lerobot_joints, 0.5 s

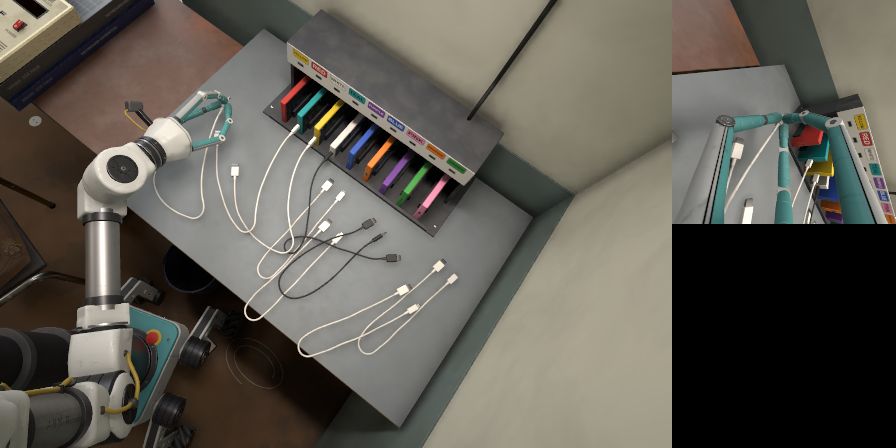R joints -6 3 -28 101 -51 -48 115, 602 -129 73, 89 -18 -42, 6 -87 50, 2, tips 0 -10 198, 4 2 197, -7 3 199. Torso joints 464. Base. Camera 180 -464 841, 32 3 -95, 33 -94 8
{"j1.pos": -5.7, "j2.pos": 2.5, "j3.pos": -27.7, "j4.pos": 100.9, "j5.pos": -51.1, "j6.pos": -47.7, "j7.pos": 114.8, "grip.pos": 1, "thumb_x.pos": 0.0, "thumb_y.pos": -9.7, "thumb_z.pos": 198.2, "index_x.pos": 3.6, "index_y.pos": 1.6, "index_z.pos": 197.4, "middle_x.pos": -7.2, "middle_y.pos": 3.5, "middle_z.pos": 198.5, "t1.pos": 464.2, "forward.pos": 0.0, "left.pos": 0.0, "turn_left.pos": 0.0}

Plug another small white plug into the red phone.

{"j1.pos": -7.6, "j2.pos": 6.5, "j3.pos": -19.9, "j4.pos": 90.3, "j5.pos": -75.5, "j6.pos": -39.1, "j7.pos": 144.1, "grip.pos": 0, "thumb_x.pos": 0.0, "thumb_y.pos": -0.4, "thumb_z.pos": 194.4, "index_x.pos": -2.4, "index_y.pos": -2.4, "index_z.pos": 195.4, "middle_x.pos": 2.7, "middle_y.pos": -7.5, "middle_z.pos": 193.5, "t1.pos": 464.8, "forward.pos": 0.0, "left.pos": 0.0, "turn_left.pos": 0.0}
